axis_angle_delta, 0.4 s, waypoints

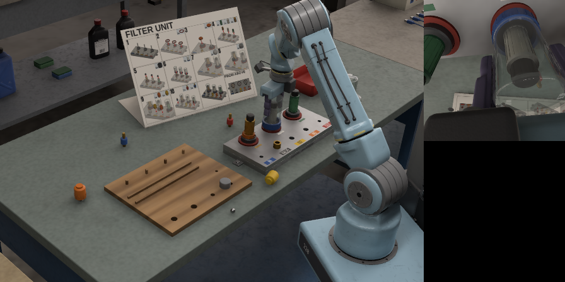R 89 -515 950, 1 -1 -100, 82 58 0, 52. Base. Camera 802 1040 1918, -26 -80 -55, -96 29 4

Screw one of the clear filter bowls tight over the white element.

position: -0.4 1.7 -0.2; rotation: 0.01 -0.01 -1.00 35.5; gripper: 4.4
base: 0.0 0.0 0.0
